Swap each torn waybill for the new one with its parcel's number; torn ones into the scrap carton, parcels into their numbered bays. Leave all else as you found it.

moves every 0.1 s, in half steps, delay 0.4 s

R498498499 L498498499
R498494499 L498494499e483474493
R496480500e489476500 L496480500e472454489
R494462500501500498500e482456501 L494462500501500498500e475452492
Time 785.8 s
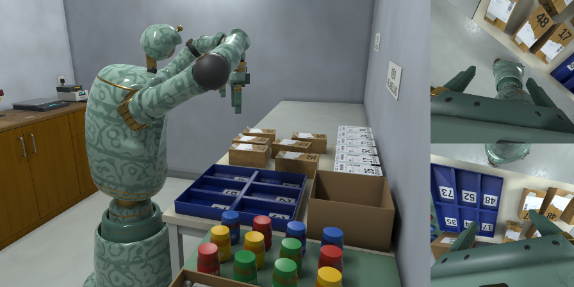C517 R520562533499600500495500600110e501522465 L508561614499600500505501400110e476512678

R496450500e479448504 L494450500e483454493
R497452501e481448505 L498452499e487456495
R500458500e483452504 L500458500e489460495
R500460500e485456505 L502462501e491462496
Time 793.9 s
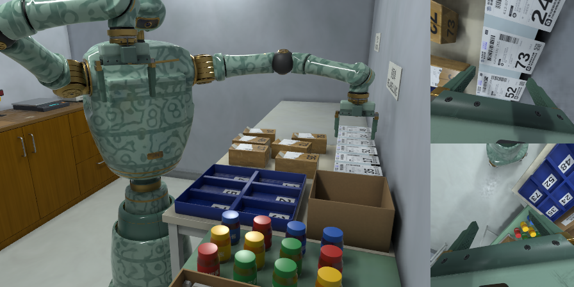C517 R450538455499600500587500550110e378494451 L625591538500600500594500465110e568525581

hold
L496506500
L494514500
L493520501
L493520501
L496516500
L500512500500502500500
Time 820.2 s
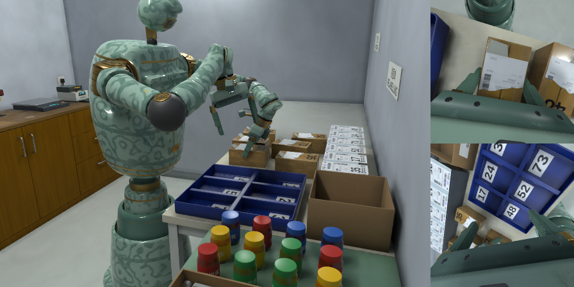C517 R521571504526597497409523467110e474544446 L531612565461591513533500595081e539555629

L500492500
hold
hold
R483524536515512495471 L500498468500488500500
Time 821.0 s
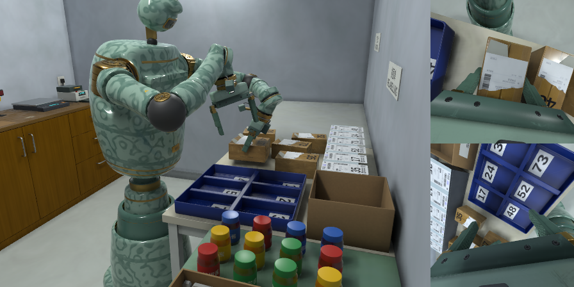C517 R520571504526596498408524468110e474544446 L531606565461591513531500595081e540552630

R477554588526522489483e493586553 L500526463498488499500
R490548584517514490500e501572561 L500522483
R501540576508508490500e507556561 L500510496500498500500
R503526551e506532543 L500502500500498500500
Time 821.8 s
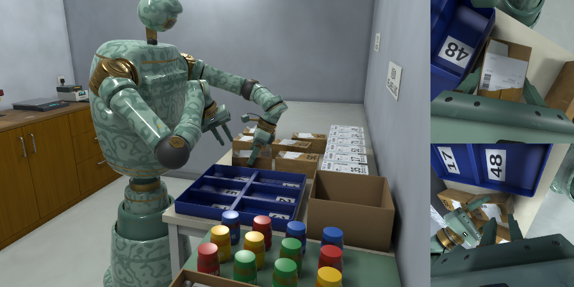C517 R512594540544588520410543509025e473575464 L531612545459591504510500599081e540556614

hold
R513516499500500496500
R528532501499500491500
R532538502499500491500
R532534502499500491500
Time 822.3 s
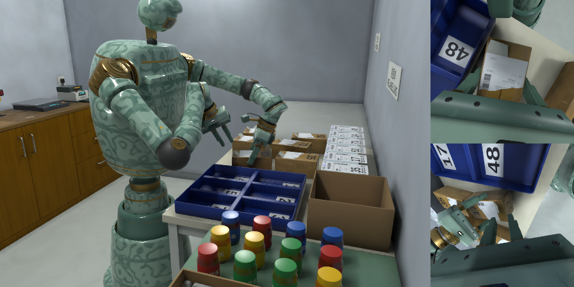C517 R512595542544587520410543509025e473577467 L531612545459591504510500600081e540556614

R528522501
R522508498
R516500498
R516498498499500497492
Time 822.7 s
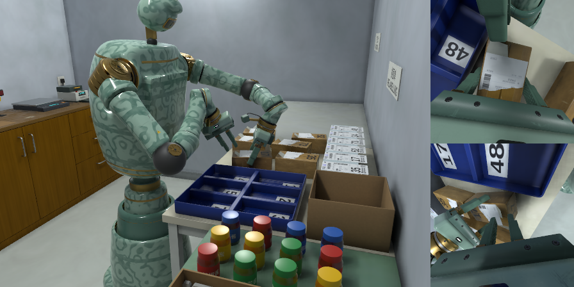C517 R517601542548585520412547509025e469582468 L531612545459591504510500600081e540556614

R518488499
R513482501501500498482
R497488501
R491494501
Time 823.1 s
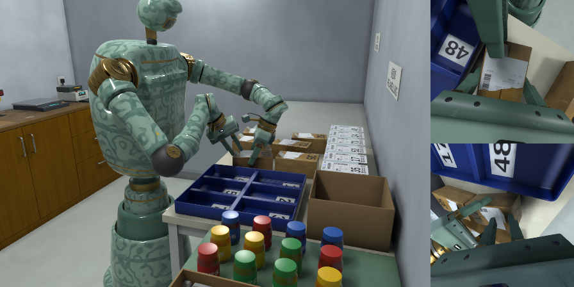C517 R521604542549585520413549508026e469583468 L532612545460591504509500600081e540556614

R491496501
R493496501497500497500
R497494503485500500500
R498492506473500502500 L501506503
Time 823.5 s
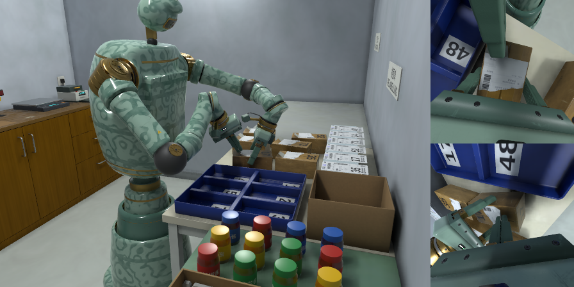C517 R523602542549585520413549508000e470581469 L532611545459591504510500600081e540556614

R499492508467500502500 L501506503
R498492510464498503500
R498492510466498504500e555456544
R497492512467498502500e560436537
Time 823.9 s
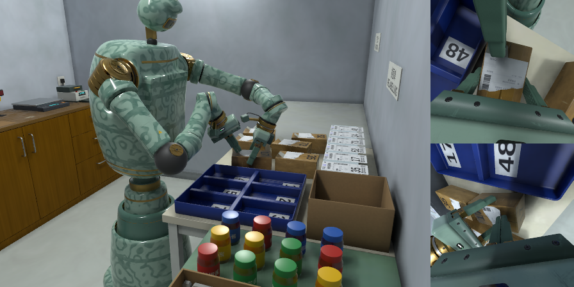C517 R522602542550585515413549506000e472581470 L531611545459591504510500599081e540556614

R497492514467498502500e562418538
R497492514467498502500e559410546
R497492514467496502500e552410553
R497492514467496502500e543410563
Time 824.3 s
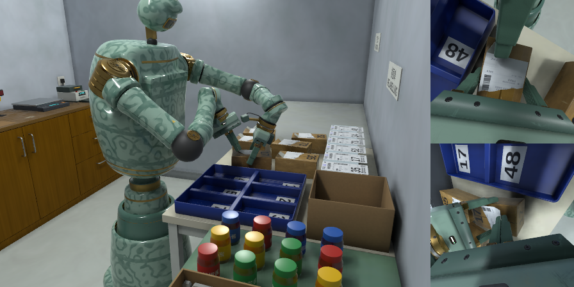C517 R522602544547588492412546493000e483574479 L531611545459591504511500599081e540556614

R497492514467498502500e533416572
R497490514469498502500e523426572
R497482514482498501500e511448548
R498476514
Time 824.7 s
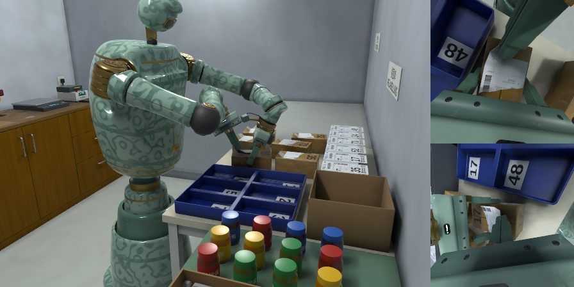C517 R522602545545584469411541482000e496556489 L531611545459591504511500599081e540556614

R499474508500498500500
R500476506
R500484506
R498492504
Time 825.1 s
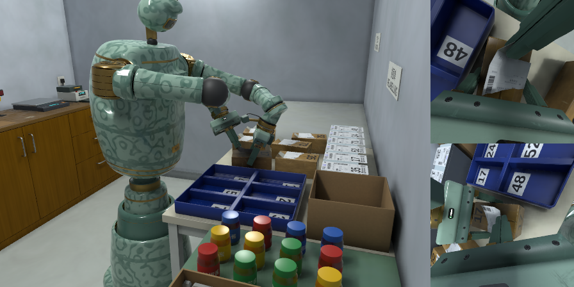C517 R522600547544576452410535473000e501540503 L531612545459591504510500599081e540556614

hold
hold
hold
L500502500500500500517
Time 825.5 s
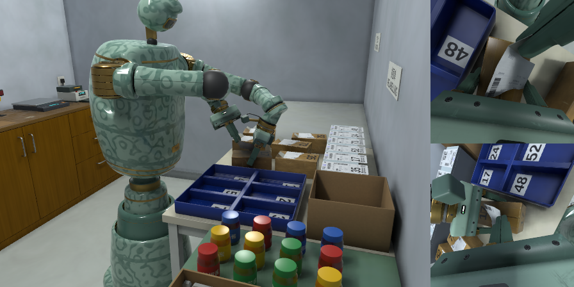C517 R522595549544576452410535473000e501535505 L531612545459591504510500600081e540556614

hold
hold
hold
hold
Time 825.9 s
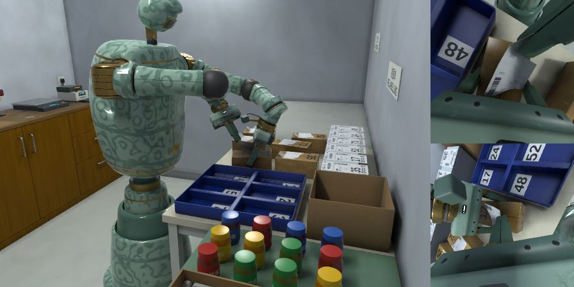C517 R522595549544576452410535473000e501535505 L531612545459591504510500600081e540556614

hold
R495490491514502502500 L504480500501500498500
R487472478537504504500 L518446499499500497500
R490462455550508503500e480530373 L529424497500496496500
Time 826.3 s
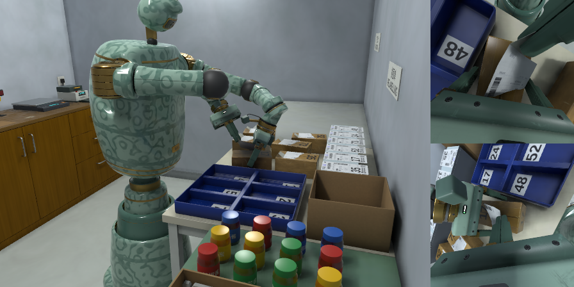C517 R523595549544576452410535473000e501535505 L531612545459591504510500600098e540557614

R504462432548510500500e463546362 L534418501503486493500
R519468417535510495500e452546373 L536428512507470492500
R529476408519512490500e449538397 L537448526513452490500
R537484405509512489500 L537466532515440489503
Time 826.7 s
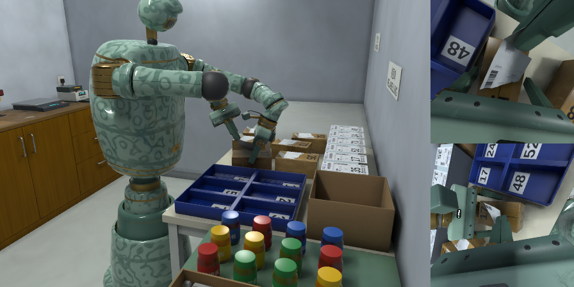C517 R521592547542582462409537479000e501536496 L533607545460592504510500600098e541553614

R539486404505510489500 L536474534515436489500
R540486402505510489500 L536480534515434489500
R539486404505512489500 L535480536516434487500
R539486404503512488500 L534480538516434487500
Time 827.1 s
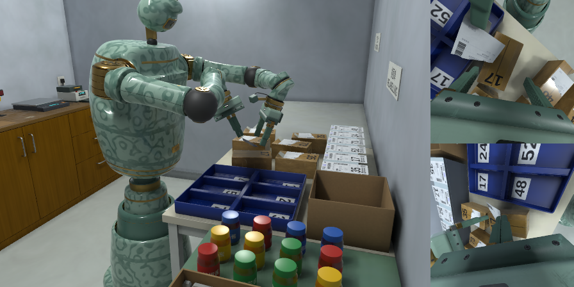C517 R525585530543588482410543497000e491545468 L541592548466594501487495599098e544541618

R539484404503510488500e446524457 L531480536515434491500
R539484404505510489500 L531482536515434491503
R539484404505512489500 L531484536514434493500
R538484405505512487500 L529484535512434492500
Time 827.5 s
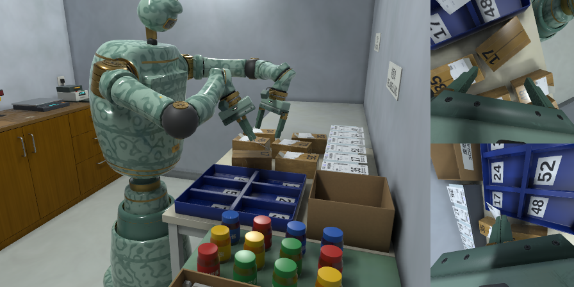C517 R534582508548586482414550506000e479551453 L549588555476597497441487579101e544533627

R538484405505510487500 L529486535511432494500
R542488407505510489500 L527486535509432495500
R547494411505510489500 L524486536509432495500
R553502422503506488500 L524488536509432495503
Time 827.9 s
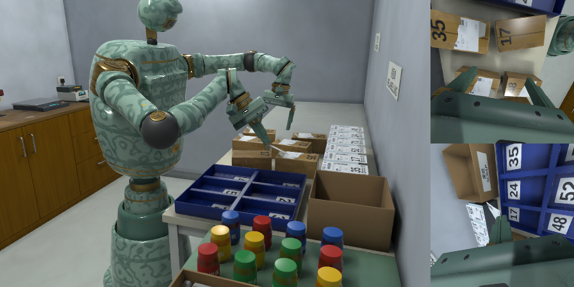C517 R542579487553582481419556514000e468555445 L557584563484599498409486539104e543526633

R559514433500504489500 L524490536506432496500
R565524446499504491500 L522490535504432495500
R568530461499502491500 L522490535504432495500
R568536470499502493500 L522492535502432496500
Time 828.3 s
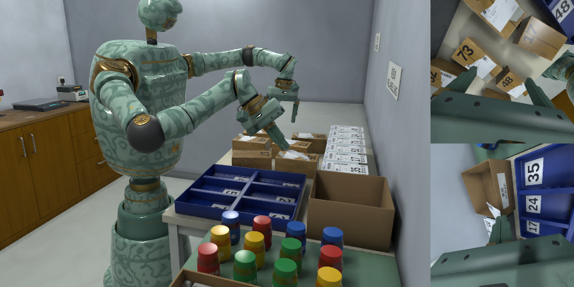C517 R552577466558578479425562523000e461556441 L563581571490599499401489487104e541521639

R568538471499500493500 L521492534502432496500e487480523
R553530481 L520492536502432496500
R525514493 L519492534502432496500
R506502502499500497540 L519492534502432496500
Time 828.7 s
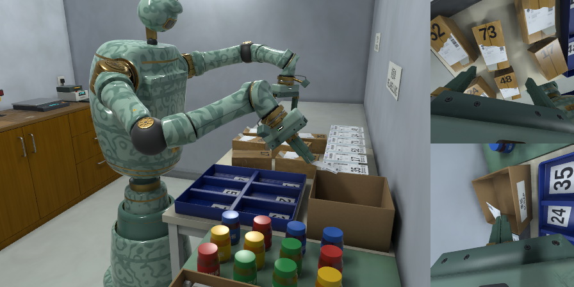C517 R566583453563575478430567525000e464558443 L568579578494600498421494439107e539517644

L519492534502432496500
R498498504 L519492534500434496503
L517494533500440496500
L514494525502454496500
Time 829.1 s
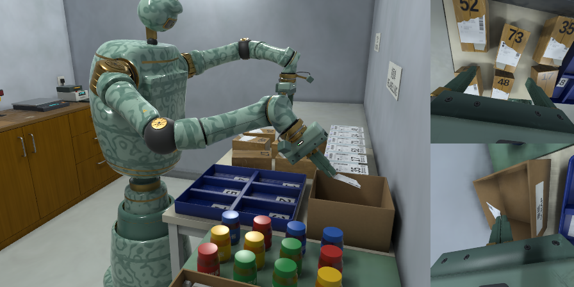C517 R576589448565573477431569524000e470559448 L573578586498600497463497407107e536513649

L507496514501472498500
L502498505501488498500
hold
L497498501500500500500
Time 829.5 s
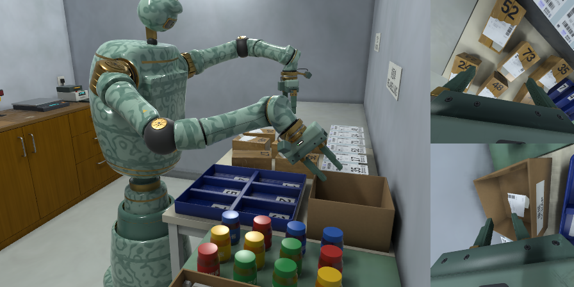C517 R576589448565572477432569524040e470559448 L577576593502600498511497401110e534511652

hold
hold
L500500500
hold
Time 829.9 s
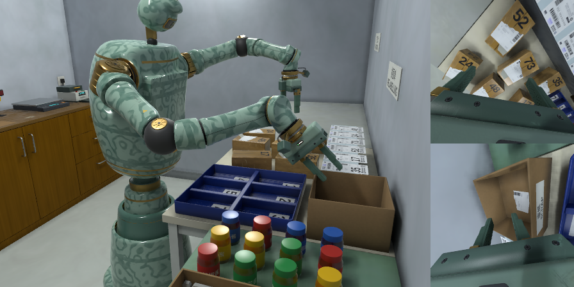C517 R576589448565572477432569524040e470559448 L578576595503600499525498403110e533510653

hold
L498498499
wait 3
R461476510496492509500
R424456521491482518497
R417456535485470522500
R429470553483458526494
R450488566485450526500
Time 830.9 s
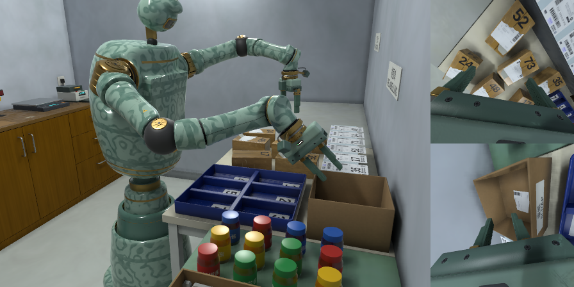C517 R576589448565572477432569524040e470559448 L578576595503600499525498403110e533510653

R464498574486448524495
R471504577484446524500
R477508579485446522494
R479510578485446522500
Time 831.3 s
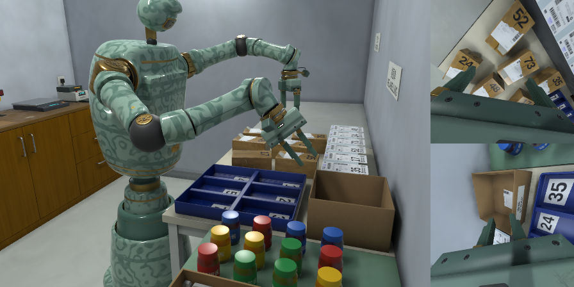C517 R561581456559579483420560501032e463555441 L578576595503600499525498403110e533510653

R479510578485446522495
R478508575487446521500
R478508575487446521495
R479508573485448520500
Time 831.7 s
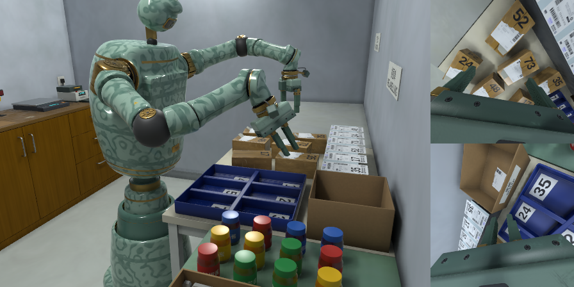C517 R554581472549587495418543462021e466552442 L578576595503600499525498403110e533510653

R479508573485448522497
R477508573485446522500
R478506571485448520495
R479506567488452519500
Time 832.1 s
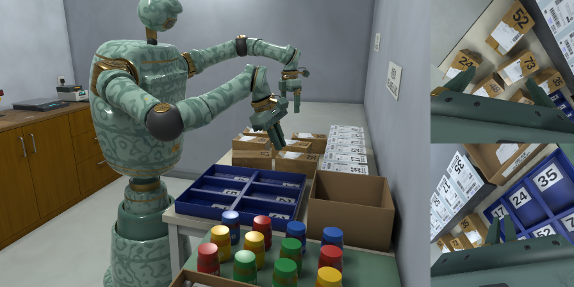C517 R550583489534594503436525428011e473550448 L578576595503600499525498403110e533510653

R482506560489456517500
R489504539493470512500
R494500519498486506500
R496500505499496502500
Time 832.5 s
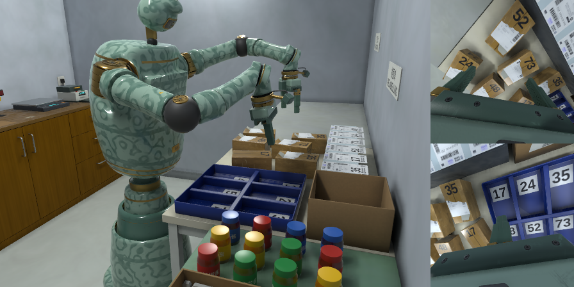C517 R545585505518598502468508406000e483547456 L578576595503600499525498403110e533510653

R497500501
hold
hold
hold
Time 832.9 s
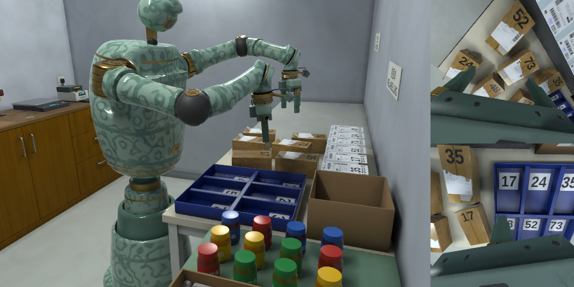C517 R543586514509600499490500400000e488545463 L578576595503600499525498403110e533510653

B501499494
B502496483
B504494471
B505491460
B506489450
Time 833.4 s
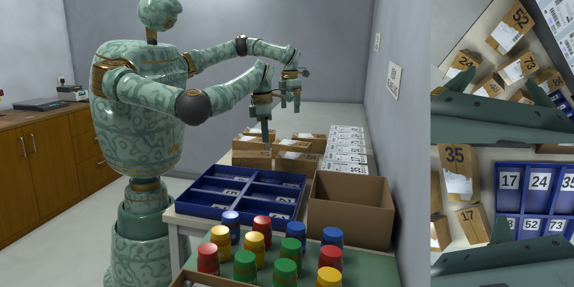C517 R543586514508600499490500400000e488545463 L578576595503600499524498403110e533510653

B507487441
B508486434
B509485429
B510484425
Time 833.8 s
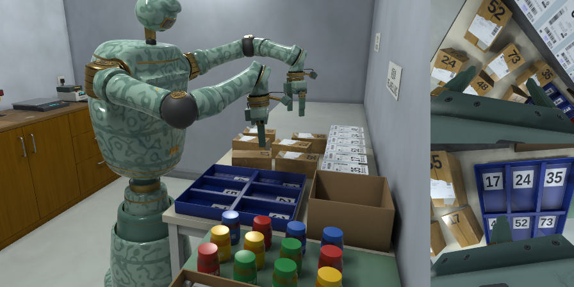C517 R537586499508600498480500402000e480545456 L581576576503600498515498401110e540510641

B510483423
B509483424
B509483426
B508484430
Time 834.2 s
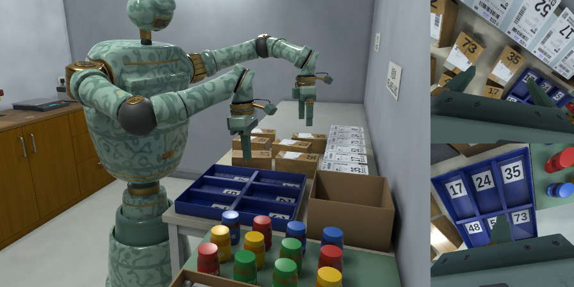C517 R522586470508600497461500408000e458545440 L580576537503600498494498400110e553510610

B508486436
B507488444
B506490453
B505492463
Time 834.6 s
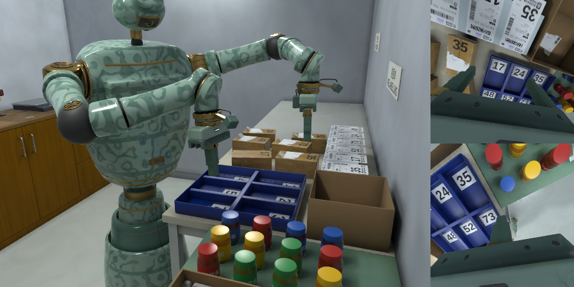C517 R498586443507600495440500420000e428545428 L570576493502600497471498404110e560510571

B503495475
B502497487
hold
hold
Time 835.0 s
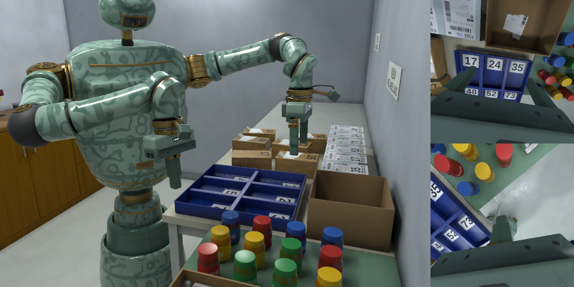C517 R477586427506600494428500430000e405545424 L556576465502600497456498410110e560510542

hold
hold
hold
L524502525503476499500
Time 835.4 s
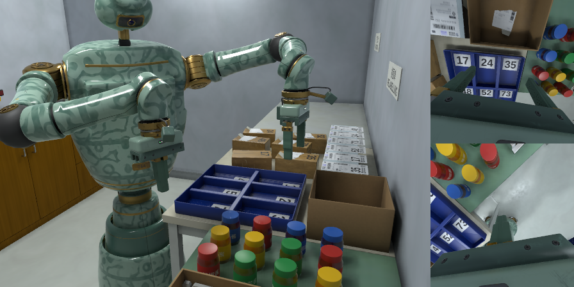C517 R472586424506600494426500433000e398545423 L553576460502600497453498412110e559510533

L551506551508450497500
L559508561509442495500
L559508561509442495500e509512536
L558506560510442496500e509518536
L557508562510444497500e508518533
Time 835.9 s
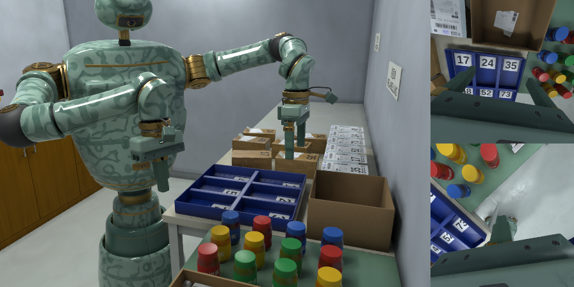C517 R472586424506600494426500433000e398545423 L555576462502600498460499409110e559510535

L558506560508444497500e507518531
L558508560509442495500
L556508559510442496500e504514523
L556506559510444496500e503514519
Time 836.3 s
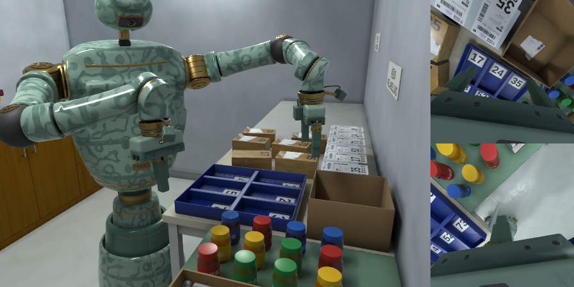C517 R473586424506600494426500433000e398545423 L569578475504600507503506400110e561513543

L555506561510444496500
L556506559509442495500
L557508557509442495500
L557512556510446496500
